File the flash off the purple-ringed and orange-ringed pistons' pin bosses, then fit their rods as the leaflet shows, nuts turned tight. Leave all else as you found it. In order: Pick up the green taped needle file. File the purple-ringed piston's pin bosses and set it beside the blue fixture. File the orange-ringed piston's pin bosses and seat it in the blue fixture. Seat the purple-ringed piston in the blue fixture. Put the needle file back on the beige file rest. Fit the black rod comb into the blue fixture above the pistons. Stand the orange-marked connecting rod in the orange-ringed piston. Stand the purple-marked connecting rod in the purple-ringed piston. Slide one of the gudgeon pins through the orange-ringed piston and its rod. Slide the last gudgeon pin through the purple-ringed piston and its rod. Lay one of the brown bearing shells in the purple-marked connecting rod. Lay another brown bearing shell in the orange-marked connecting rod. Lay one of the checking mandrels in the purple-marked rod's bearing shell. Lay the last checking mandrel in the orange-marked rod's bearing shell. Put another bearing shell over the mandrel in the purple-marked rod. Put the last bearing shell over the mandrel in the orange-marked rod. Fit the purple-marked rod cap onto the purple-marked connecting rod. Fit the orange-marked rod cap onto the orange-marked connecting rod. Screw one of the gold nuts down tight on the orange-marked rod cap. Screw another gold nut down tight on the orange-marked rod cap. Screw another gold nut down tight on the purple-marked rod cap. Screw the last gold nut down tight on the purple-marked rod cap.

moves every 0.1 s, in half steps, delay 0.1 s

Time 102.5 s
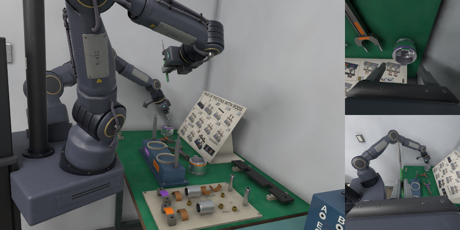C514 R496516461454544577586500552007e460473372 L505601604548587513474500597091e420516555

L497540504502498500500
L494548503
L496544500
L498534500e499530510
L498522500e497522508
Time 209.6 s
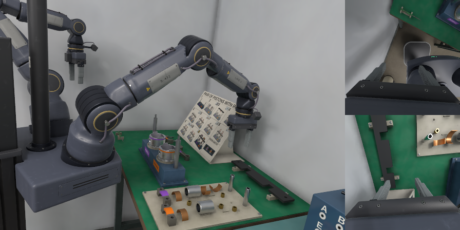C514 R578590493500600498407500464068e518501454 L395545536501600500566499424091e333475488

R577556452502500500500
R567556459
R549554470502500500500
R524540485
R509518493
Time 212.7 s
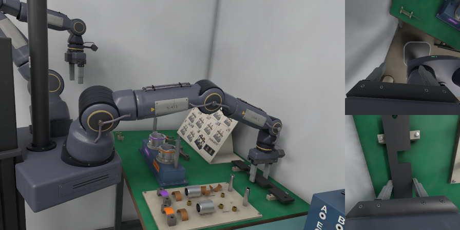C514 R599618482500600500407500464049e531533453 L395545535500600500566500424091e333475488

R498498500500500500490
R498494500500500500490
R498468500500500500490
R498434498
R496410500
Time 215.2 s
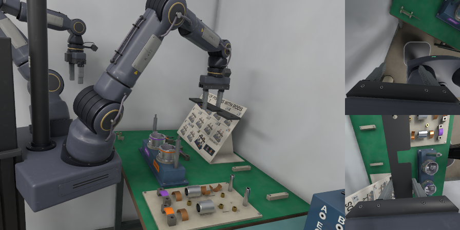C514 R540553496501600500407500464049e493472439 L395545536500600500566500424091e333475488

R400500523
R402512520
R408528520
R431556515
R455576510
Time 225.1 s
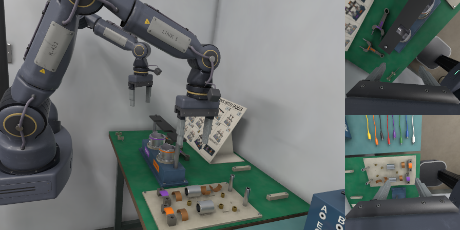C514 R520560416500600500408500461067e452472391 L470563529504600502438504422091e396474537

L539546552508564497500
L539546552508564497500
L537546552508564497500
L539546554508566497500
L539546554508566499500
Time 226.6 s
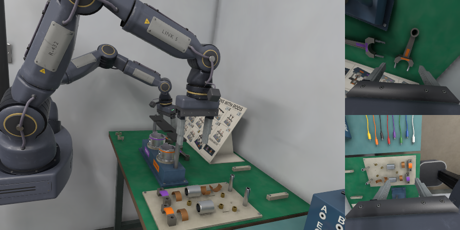C514 R520560416500600500408500461067e451472391 L503603572515599508443502582091e421517559

L507524511504516498500e507528505
L500506502502504500500e502512502
Le502504500
L498498498
hold
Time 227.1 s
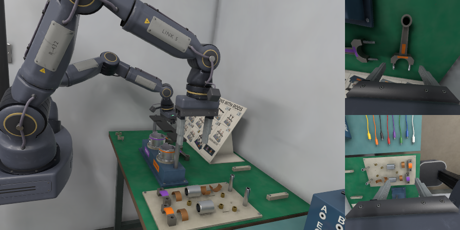C514 R520560416500600500408500461067e451472391 L506609576517598508455500589091e423523561

hold
hold
L500496498
hold
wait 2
L500518498
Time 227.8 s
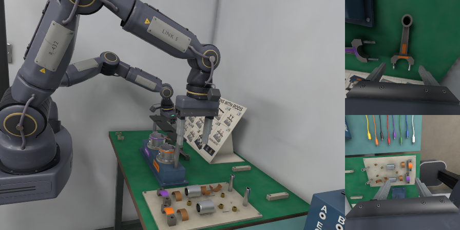C514 R520560416500600500408500461067e452472391 L506609575517598509455500589091e423523561

L502536500500502498500
L500542500
L498534500
L498526498
L498518498
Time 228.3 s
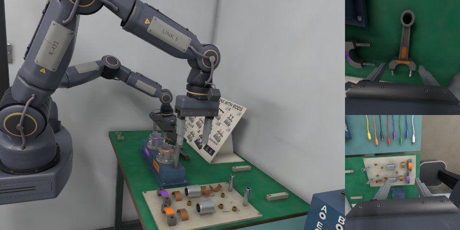C514 R520560417500600500408500461067e452472391 L506617576517598508456500590091e424528561

L498508500
hold
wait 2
L498498498500500500460
L498498498500500500460
L500498498500500500460
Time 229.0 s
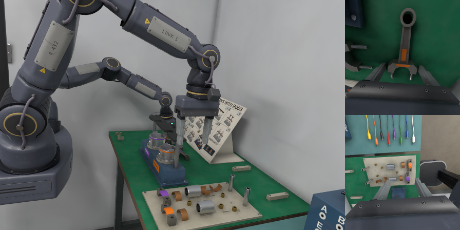C514 R520560416500600500408500461067e451472391 L506620576517598508456500590091e425530561

hold
L498498498500500500460
L498498498500500500490
L498482498500500500490
L498450498500498500490
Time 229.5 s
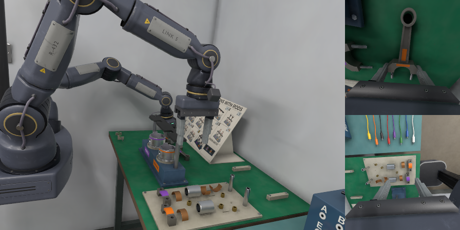C514 R520560417500600500408500461067e452472391 L506619575517598508456500590074e425530561

L500422496497486492500
L499414492490466485500
L499434492488464485500
L499468494493484493500
R500500500
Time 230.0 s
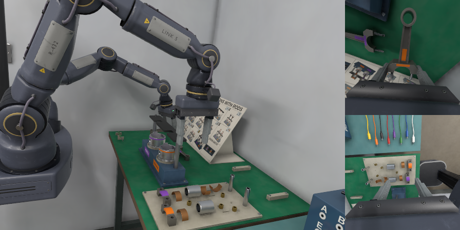C514 R520560416500600500408500461067e451472391 L507603574525597507439510579074e420518561

hold
hold
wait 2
L499472494491474489500
L500446488481450478500
L500436486479442474500
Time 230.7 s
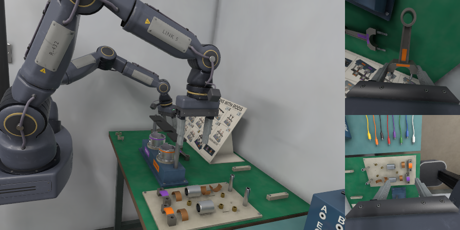C514 R520561417500600500408500461067e452472391 L507601574527596506434514574074e418516562

L500440486477442475500
L500442488473444475500
L500442488471446475500
L500440488469444476500
L500442488469446476500
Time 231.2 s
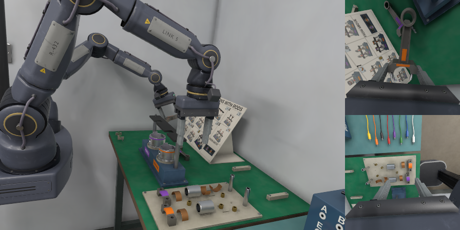C514 R520560417500600500408500461067e452472391 L508585570548588505414545523074e408502560

L500444488467448476500
L500444488465450474500
L500442488463452474500
L500442488463452474500
L500442488460452473500
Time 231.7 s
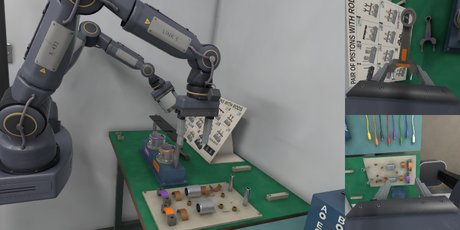C514 R520560417500600500408500461067e452472391 L508570567565576506430562465074e400491555

L500444488458456473500
L499446490456458473500
L496448486454458473500
L494456483454460473500
L493462477453462476500
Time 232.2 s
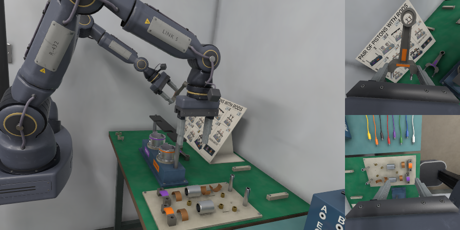C514 R520560417500600500408500461067e452472391 L509556564579561510471551419074e395481548

L488470471449462476500
L484476466447464478500
L481486460447468480500
L480490454445470481500
L480494452445470479500
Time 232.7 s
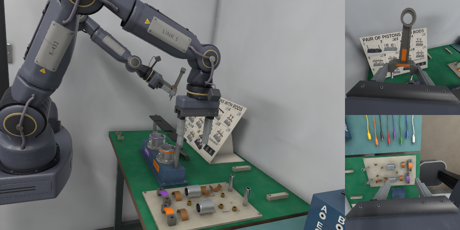C514 R520560416500600500408500461067e452472391 L506549556587548513511507401074e391476542

L478496452443470479500
L478496452443472481500e492498499
L478494454443474481500e492500499
L478494450443474481500e493504505
L476494453443476481500e495506509
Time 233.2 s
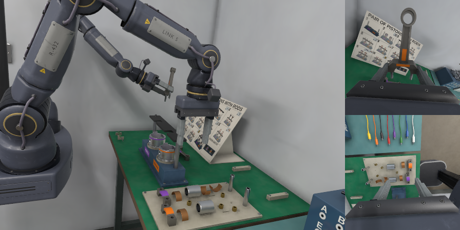C514 R520561417500600500408500461067e452472391 L500548543591539515534451419074e387475542

L476494453443476479500e501506512
L478496452441476479500e506510513
L478496450441476481500e510512513
L476496451443478481500e514512512
L475496449441480479500
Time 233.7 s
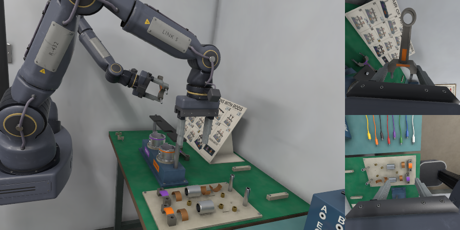C514 R520561417500600500408500461067e452472391 L494548531594531518535412467074e387477544

L477496446439480477500
L485494447441482477500
L493494444440484475500
L503494445442486473500
L507494443442486473500
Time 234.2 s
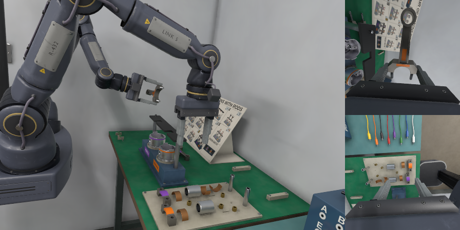C514 R520560416500600500408500461067e452472391 L490547516596521520515405527074e396483549

L511494442442486471500
L513494442442488471500
L513496442444488471500
L513498442444488469500
L509504440443490465500
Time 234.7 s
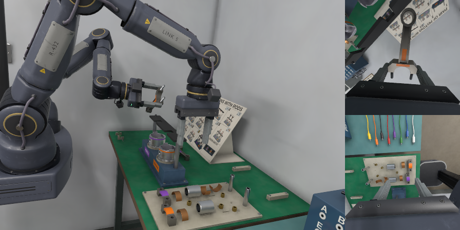C514 R520560417500600500408500461067e452472391 L494546500597508524487434574074e420500550

L505510443447492464500
L498514456462494472500
L494514468475496479500
L493512477484498482500
L495516476484498482500e530530464
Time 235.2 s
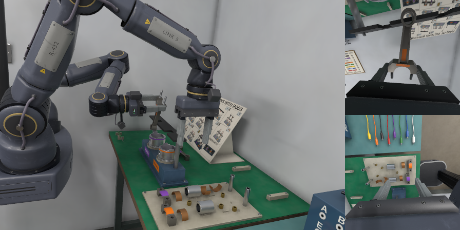C514 R520561416500600500408500461067e452472391 L495549487595493531468476592074e440520540

L495522472484500484500e523450412
L499522480484498484500e514400373
L509522489484496482500e508422374
L509520495488496487500e505468415
L504508500e501488462
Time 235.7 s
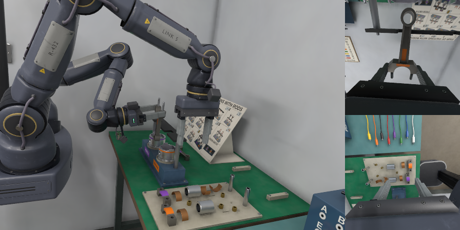C514 R520560416500600500408500461067e452472391 L496556481592482534465496594074e446510516

Le499496492
hold
hold
L498498500
L498498500500500498500
L496498502
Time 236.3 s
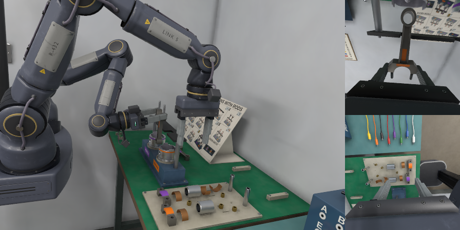C514 R520561416500600500408500461067e452472391 L496557481592481535464499593074e446509511

hold
hold
L500498502
L513498506
L526498513
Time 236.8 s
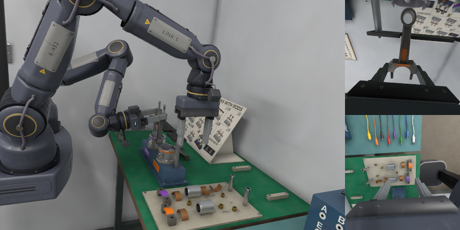C514 R520561416500600500408500461067e452472391 L497557481591480535464499593074e446509511

L530498516498500498500
L530502516
L524506513
L515510508
L507514505
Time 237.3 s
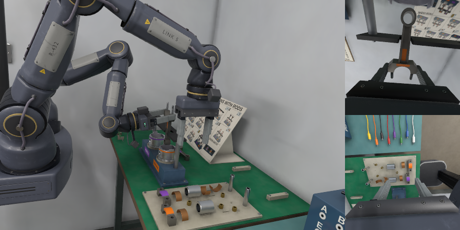C514 R520561416500600500408500461067e452472391 L505558485591480536464501593074e446510514

L500516502
hold
hold
hold
L498498502
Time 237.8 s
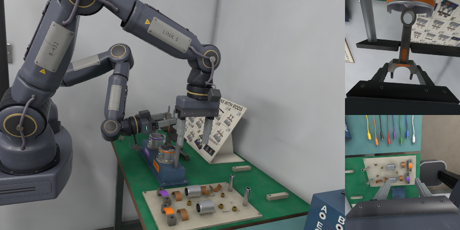C514 R520561416500600500408500461067e452472391 L506562485591480535464500593074e448512513

hold
hold
L496500500
L496504500
L498506500502502500500
L498508502
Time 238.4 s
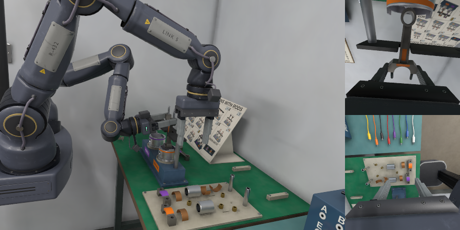C514 R520561416500600500408500461067e452472391 L506562485591480535464500593074e448513513

L496508502
L496508500
L498508500
L498508500
L498508500
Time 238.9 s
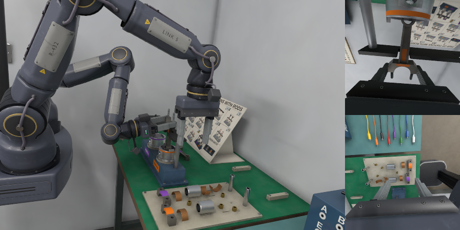C514 R520561416500600500408500461067e452472391 L506565485592480535465500594074e449515513

L498508500
L496506502
L496506502
L498508500e503506492
L498508500
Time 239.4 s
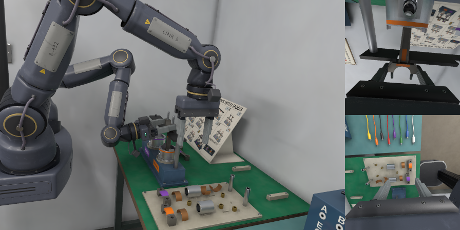C514 R520561416500600500408500461067e452472391 L506568485592480534465500594074e450518513

L496506500
hold
hold
hold
hold
L498498500500500498518
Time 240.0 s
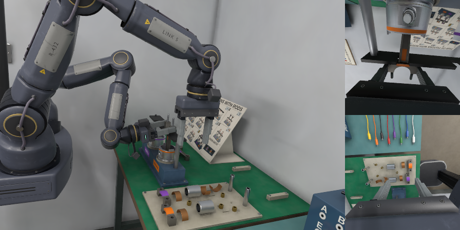C514 R520561416500600500408500461067e452473391 L506570485592480535465500594074e450519511

hold
L498498502500500500500
hold
hold
hold
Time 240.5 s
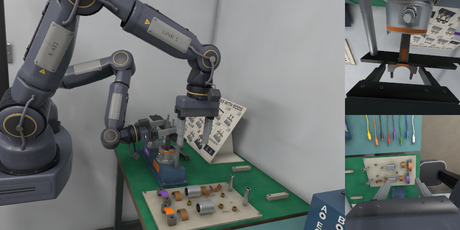C514 R520561416500600500408500461067e452473391 L506570485592480535465500594092e450519512

L492498499
L468498490
L445492483500500502500e497474458
L450464490501502512500e476428469
L468432504505506524500e448394517
L490418519508508531500e420376556
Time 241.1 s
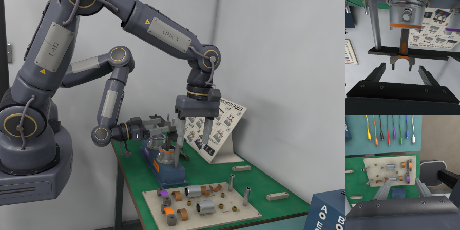C514 R520561416500600500408500461067e452473391 L498567483593483534466498594092e448512507

L503412528508510533500e396374570
L510408531508510535500e374380570
L510416535508510535500e361400564
L514428549506514535500e354422559
L520442564507518537500
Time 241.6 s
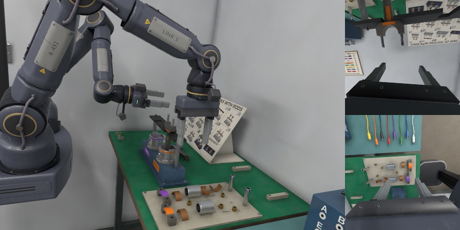C514 R520561416500600500408500461067e452472391 L499544490596511525477481595092e419480523

L526464577506522535500
L529484587506524532500
L530500593506524530500
L527506587505522528500
L518504564502518520500
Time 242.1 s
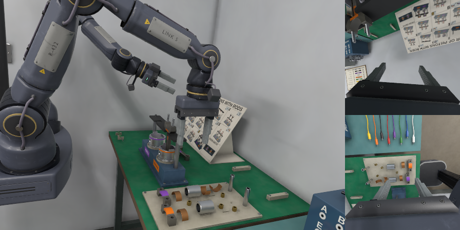C514 R520560416500600500408500461067e452473391 L506536512591540509503472596092e391471532

L510502533501512510500
L507506521501506508500e513486458
L507506521501506508500e520480435
L507500521501506506500e523482427
L505498526503506506500e526488432
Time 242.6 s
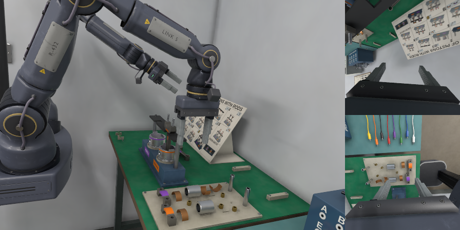C514 R520560416500600500408500461067e452473391 L510537523586551499517472594092e392468523

L505498528503506506500e526496450
L506510535503508510500e535506473
L513538553502518520500
L515564559503528526500
L510586545501532526500
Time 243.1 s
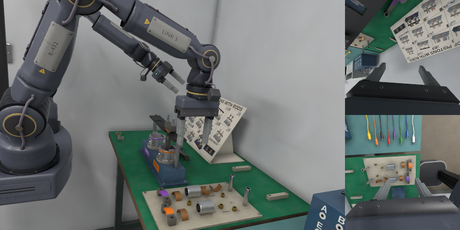C514 R520560416500600500408500461067e452472391 L513541532580559492530472591092e402468512

L502598530499532522500
L498602518498532518500
L498600512498530514500
L498604512496532515500
L500602512494532515500
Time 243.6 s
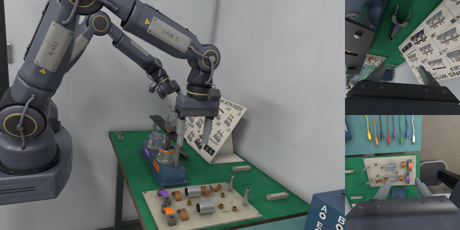C514 R520560416500600500408500461067e452472391 L515567540561574470560482578092e422483522

L500600512492530513500
L498602512491530511500
L498600512491532509500e553614540
L498594512491528509500e544618533
L499576508495520507500
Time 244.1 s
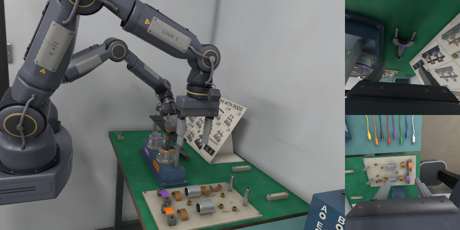C514 R520560416500600500408500461067e452472391 L515595544539577449582496556092e438509534

L498552502496510502500
L498526500
hold
hold
hold
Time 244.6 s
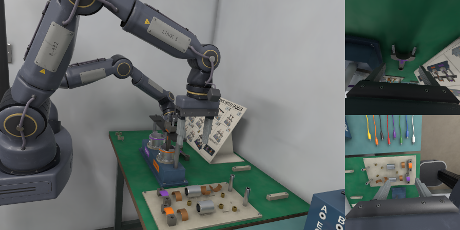C514 R520560416500600500408500461067e451472391 L515608545531576443588500548092e442523538

hold
hold
L498496498
hold
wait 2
L498518500500502500500
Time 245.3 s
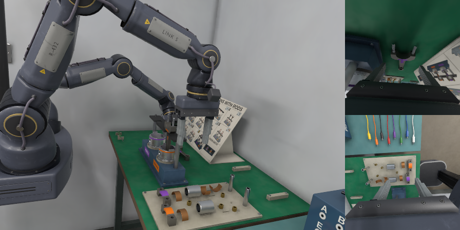C514 R520560416500600500408500461067e451473391 L515607545531576444587500549092e442523538

L496536500
L496540500502502500500
L498536500
L498528500500500500500
L498520500
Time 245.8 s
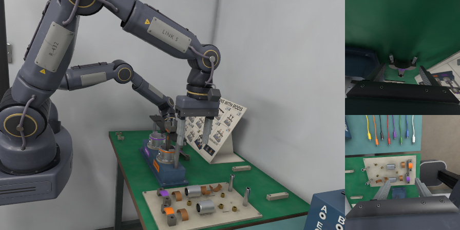C514 R520560416500600500408500461067e451473391 L515616545530577444588500547092e443529539

L498508500
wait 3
L498498498500500500460
L498498498500500500460
L498498500500500500460
hold
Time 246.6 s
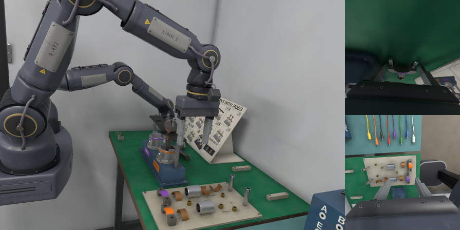C514 R520560416500600500408500461067e451473391 L515618545530577443588500547092e443531539

hold
L498498498500500500460
L498498498500500500490
L498498498500500500490
L498482500500500500490
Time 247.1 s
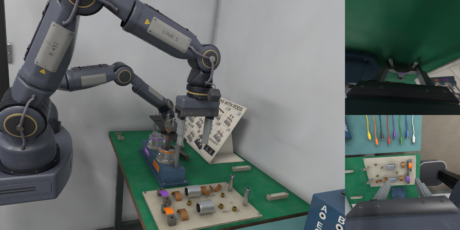C514 R520560417500600500408500461067e451473391 L515618545530577443588500547074e443531539

L498452500502500498500
L500420498505504493500
L498402498513510488500
L498396500522516481500e483412474
L498392502529522476500e475408465
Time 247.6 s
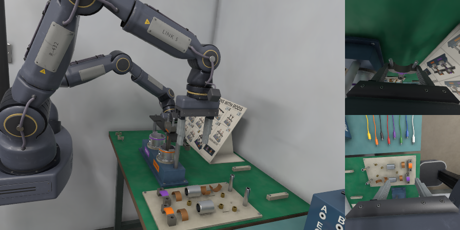C514 R520560416500600500408500461067e451473391 L515602545532579448590491543074e441519537

L498392500531524474500e467412466
L496394500531524474500e462418469
L496392500533526474500
L498392502535526475500
L498390502535526477500
